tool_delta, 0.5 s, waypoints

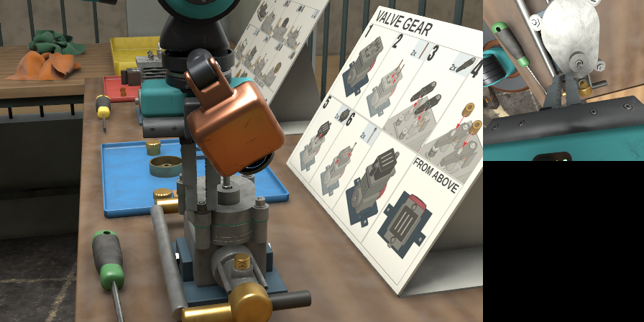R -41 256 589, 0 100 0, 99 0 11, 9. Camera 373, 0 35 94, 100 0 0

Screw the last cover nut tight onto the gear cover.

R500500500499500615491
